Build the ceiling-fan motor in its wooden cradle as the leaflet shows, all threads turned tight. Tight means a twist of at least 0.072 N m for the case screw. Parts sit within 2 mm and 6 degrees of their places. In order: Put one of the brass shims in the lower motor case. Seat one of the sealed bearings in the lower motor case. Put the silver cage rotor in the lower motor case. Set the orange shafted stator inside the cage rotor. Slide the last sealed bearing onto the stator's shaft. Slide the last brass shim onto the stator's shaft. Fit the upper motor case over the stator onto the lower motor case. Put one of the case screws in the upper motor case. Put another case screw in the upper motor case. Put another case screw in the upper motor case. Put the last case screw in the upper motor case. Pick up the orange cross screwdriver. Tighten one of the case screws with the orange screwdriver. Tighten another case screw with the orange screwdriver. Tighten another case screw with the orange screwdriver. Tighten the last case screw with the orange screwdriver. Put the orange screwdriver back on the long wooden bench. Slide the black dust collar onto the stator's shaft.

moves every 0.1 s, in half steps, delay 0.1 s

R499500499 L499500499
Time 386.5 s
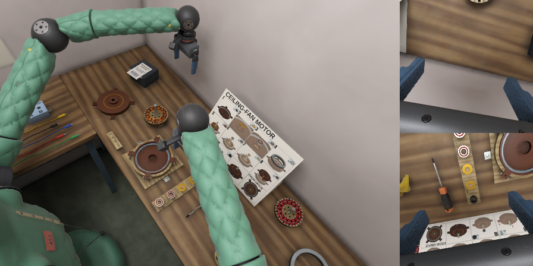C556 R507680340500600500436500577110e538644220 L499680458500600500435500576110e376644438

R499498499 L499498499
R499494499e501496504 L499494499e508498500
R496486499e501488504 L497486497e506490500
R496480499e501482504 L497478497e506482500
R499474499e501476504 L499474499e508476500
R499470499e501470504 L499468499e508472500
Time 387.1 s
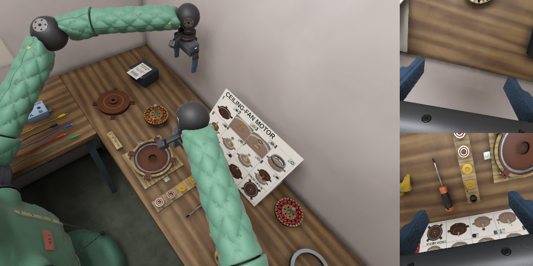C556 R506677340500600500436500577110e538640220 L499677458500600500435500576110e376639438

R499462499e501464504 L499462499e508466500
R499456499e501462504 L496456499e507462499
R499450499e500460506 L497450500e508460497
R497452497e500460506 L499452499e510462499
R499456499e501460504 L499456499e510462499
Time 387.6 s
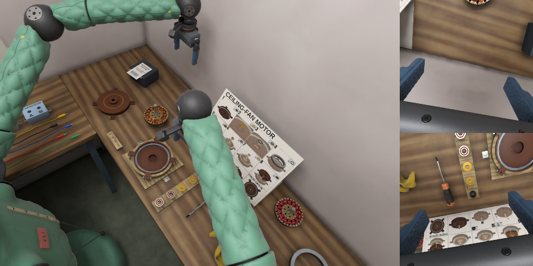C556 R507665340500600500436500576110e538628220 L499665458500600500435500576110e376628438

R499458499e503462506 L499458499e508462500
R499460499e503462506 L499458499e508462500
R499458499e501460504 L497458497e508462500
R497456500e500460506 L496456499e507462499
R496460499e501462504 L499458499e508464500
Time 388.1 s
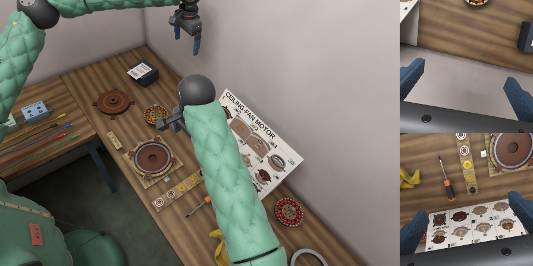C556 R507653340500600500436500577110e538617220 L499653458500600500435500576110e376616438

R497460497e501462504 L499460499e508462500
R499460499e501462504 L499462499e508462500
R499462499e501462504 L499460499e508464500
R499458499e501460504 L499458499e508462500
R499456499e501460504 L497456497e508462500
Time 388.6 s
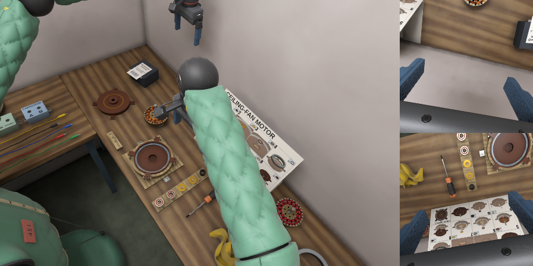C556 R507642340500600500436500577110e538605220 L500642458500600500435500576110e376605438

R499456499e503460506 L496456499e508462500
R499456499e503460506 L497456500e510460499
R497458497e501460504 L499458499e510460499
R497460497e501460504 L499458496e510462499
R497460500e503462506 L497460497e508464500
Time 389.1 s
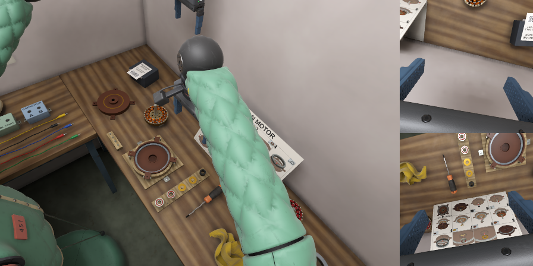C556 R507630340500600500436500577110e538594220 L499630458500600500435500576110e376593438

R497458500e501462507 L497458500e510464499
R499460499e501462504 L497458500e510464499
R497460497e501462504 L497458497e510462499
R497460497e503462506 L497460497e508464500
R499460499e503462506 L499460499e510464499
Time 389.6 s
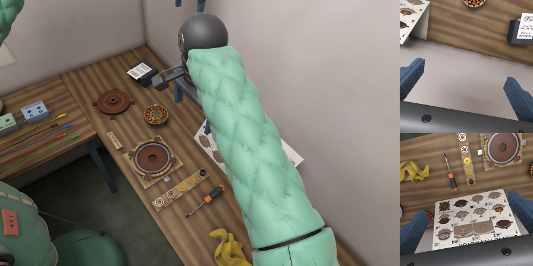C556 R506618340500600500436500577110e538583220 L499618458500600500435500576110e376582438

R499460499e503462506 L499460499e510462499
R499460499e501462504 L499460499e510462499
R497458497e501460504 L497458497e510464499
R496460499e503462506 L497460497e508466500
R497458500e503460506 L499458499e510462499
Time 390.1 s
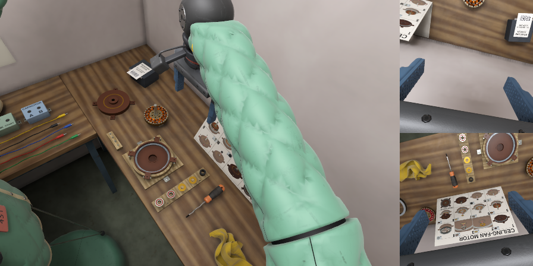C556 R507607340500600500436500577110e538571220 L499608458500600500435500576110e376571438

R499460499e503460506 L499458499e510462499
R497458497e501460504 L497456497e510460499
R497458497e501462504 L496458499e510462499
R499458499e501462507 L497458497e510464499
R499458499e501462507 L499458499e511464500
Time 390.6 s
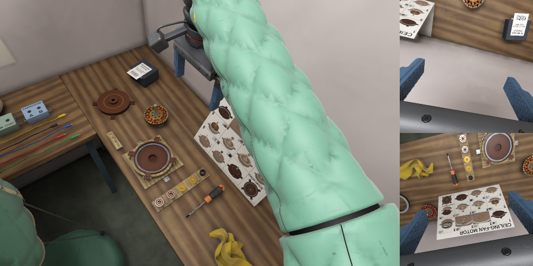C556 R507595340500600500436500577110e538560220 L499595458500600500435500576110e376559438

R499458499e503460506 L499458499e510462499
R497458497e503460506 L497458497e510462499
R497460497e503462506 L497460497e508464500
R496464499e503462506 L496464499e508464500
R497472500e503464506 L497472500e508466500
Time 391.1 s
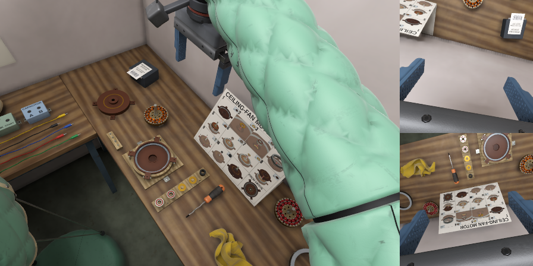C556 R507585340500600500436500577110e538549220 L499585458500600500435500576110e376548438

R499478499e503474506 L499476499e511476500
R497482497e501484504 L499482496e511486500
R497490497 L497490497e510496499
hold
hold
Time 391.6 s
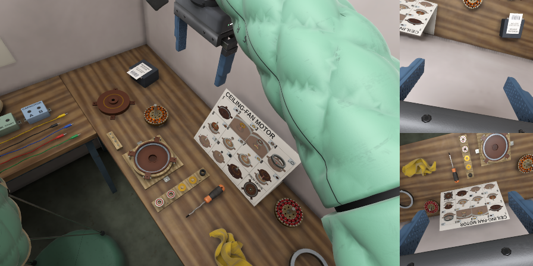C556 R507580340500600500436500577110e538544220 L499581458500600500435500576110e376544438

hold
R497522497 L493522493500496500497
R499548499500500500493 L486548486500492500490
R500576500e516532504 L479578482500486500500
R500594500500500500488e517536503 L476596479500482500494
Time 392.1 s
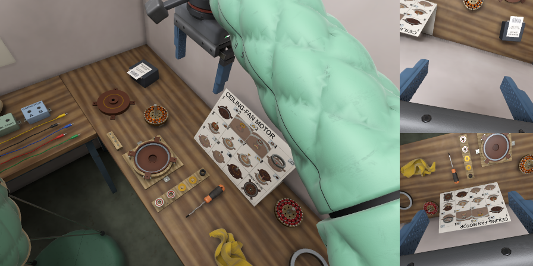C556 R507590340500600500436500576103e540548220 L497590455500600500431500572100e372547441

R497606497e520544503 L473608476500480500500
R497606497500500500495e520546506 L473606476500480500493
R499606499e520546506 L473604473499482499500
R499608499501502499495e518546510 L472606474499482499494
R499608499e517546511 L473608476500480500500
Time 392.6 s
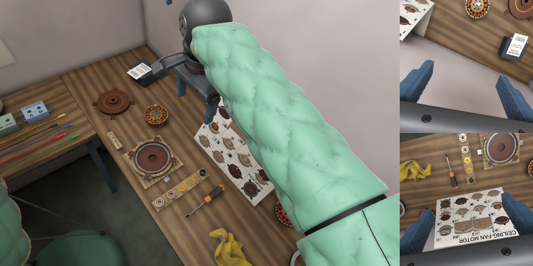C556 R507619340500600500436500577088e545560220 L490620449500600500419500559081e364556447

R499606499500500500495e516546513 L473606476500480500493
R499608499e516548516 L472608474500482500500e494536514
R499608499500500500495e516550516 L473606476500482500494e496534513
R500604497e514548517 L473604476500480500500e500536511
R499608496500500500495e513552518 L473608473500480500493e503542511
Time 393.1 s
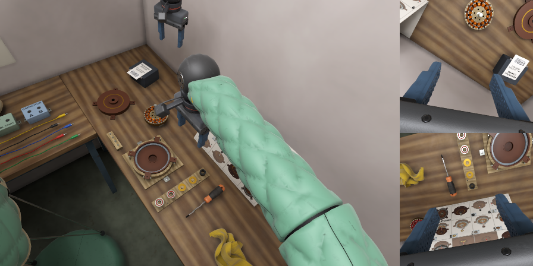C556 R507649340500600500436500577078e549572224 L483649443500600500409500542068e361565450

R499604499e511550520 L475604474500482500500e506540511
R499604499501502499496e510552521 L473606476500482500494e507540510
R499608499e510552521 L473608476499480499500e507542510
R499608499500500500495e508556523 L475608474499480499493e510546510
R499608499e507556524 L475608474500482500500e514544509
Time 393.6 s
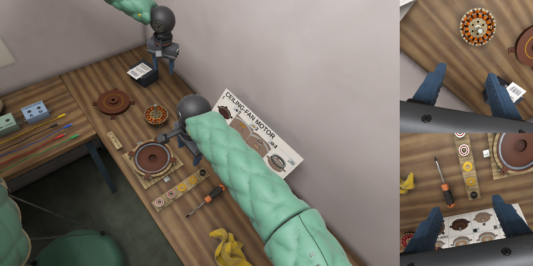C556 R507678340500600500437500577064e552586229 L477678437500600500403500525048e361575453

R500610497500500500495e507556524 L473610476500482500495e516552507
R501606499e504556524 L475606477500482500500e504578513
R499606499501500499495e504556524 L476604479500484500500e503580511
R499606499e501558527 L484586487501490499500e513556504
R499606499501502499495e501558527 L494562492501496499500
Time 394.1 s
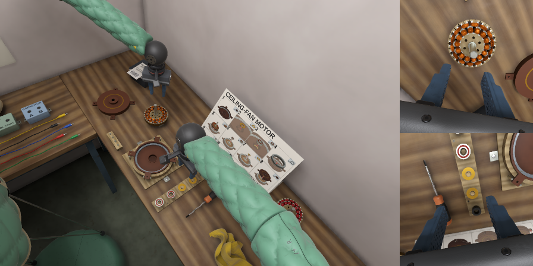C556 R507708340500600500437501577054e553601235 L471706432500600500401500511043e363591455

R499604499e499558527 L499532496
R500600497
R500586497
R499560499
R499528499
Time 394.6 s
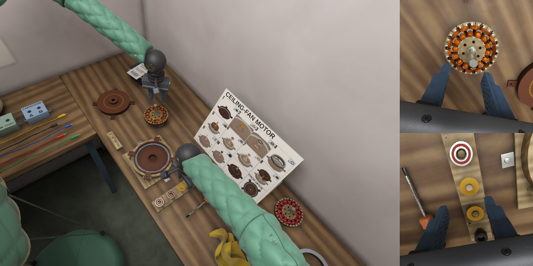C556 R508731340500600500437500578049e552614241 L471711431500600500401500511043e364593455

hold
R499500499
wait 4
L497500497
hold
hold
